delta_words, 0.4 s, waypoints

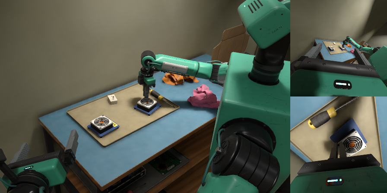R 45 792 1270, 0 100 1, 42 0 -91, 7. L -194 438 479, -4 7 100, 94 -33 6, 110. Base. Camera 853, 3 53 84, 100 -5 0

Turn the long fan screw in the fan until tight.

R left 1 near 1 ccw 4 open 10 L right 0 tipaway 0 B500500500
